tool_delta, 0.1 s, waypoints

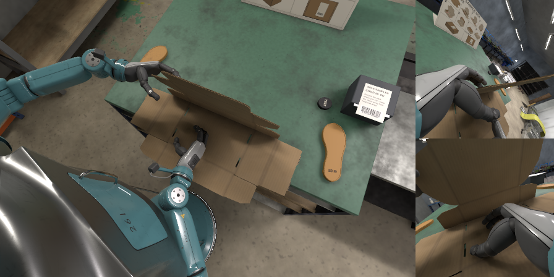R -128 687 255, -35 50 79, 88 -12 46, 59, tips 16 10 125, 21 84 125, 4 84 126. L -161 540 342, 65 9 -75, -72 -24 -65, 66, tips 15 -6 124, 21 -87 125, 5 -87 125. Base. Camera 707, -8 94 33, 100 8 0

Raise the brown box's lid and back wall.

R493499504501499502503t498500499i500501500m496504501 L460540521501497513499t500500500i500501500m500502500 B500500500
